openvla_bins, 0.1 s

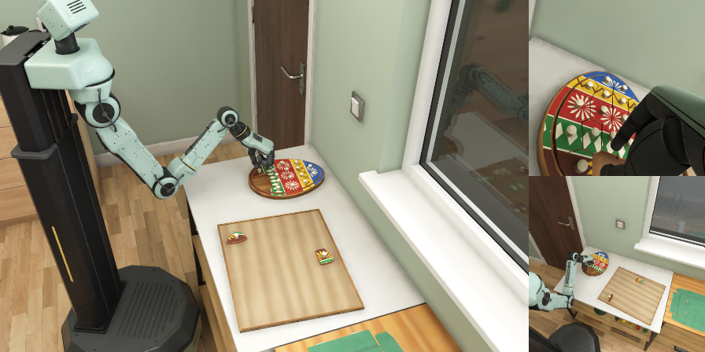R -7 -43 2050, 2 80 61, 100 4 -8, 10, tips 19 35 149, 21 77 150, 8 52 89, -13 48 79. Base. Camera 2025, -2 -80 -60

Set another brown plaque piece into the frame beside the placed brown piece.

136 137 112 127 133 132 22 128 128 128 128 128 128 128 128 128 128 128 128 128 128 128
